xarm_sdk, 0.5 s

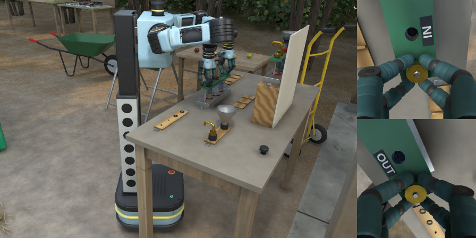R 308 -64 975, 0 0 -100, 50 -87 0, 4, tips 19 -11 130, 19 10 130, -19 13 130, -19 -13 131. L 442 135 976, 0 0 -100, -73 68 0, 5, tips 19 11 130, 19 -11 130, -19 -10 130, -19 10 131. Base. Camera 117 -1476 1481, 3 89 -46, 100 -2 3
right.set_servo_cartesian([308.3, -63.9, 975.3, 179.9, -0.2, 29.9])
right.set_gripper_position(31)
right.move_thumb(19.0, -10.7, 130.2)
right.move_index(18.6, 9.5, 129.9)
right.move_middle(-18.6, 12.5, 130.3)
right.move_ring(-18.6, -12.5, 130.6)
left.set_servo_cartesian([442.4, 134.7, 975.6, 180.0, 0.1, -133.1])
left.set_gripper_position(41)
left.move_thumb(18.9, 10.8, 130.3)
left.move_index(18.6, -10.8, 130.3)
left.move_middle(-18.6, -9.8, 130.0)
left.move_ring(-18.6, 10.3, 130.6)
base.move(0.0, 0.0, 0.0)

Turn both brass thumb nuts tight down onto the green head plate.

right.set_servo_cartesian([308.8, -63.5, 975.6, 179.9, -0.1, 96.5])
right.set_gripper_position(115)
right.move_thumb(18.1, -15.8, 131.0)
right.move_index(18.6, 15.6, 131.3)
right.move_middle(-18.6, 15.0, 130.8)
right.move_ring(-18.6, -16.5, 131.7)
left.set_servo_cartesian([442.6, 136.2, 976.2, 179.9, 0.1, -66.6])
left.set_gripper_position(111)
left.move_thumb(18.4, 15.8, 131.3)
left.move_index(18.6, -15.3, 131.0)
left.move_middle(-18.6, -15.0, 130.7)
left.move_ring(-18.6, 15.4, 131.2)
base.move(0.0, 0.1, 0.0)
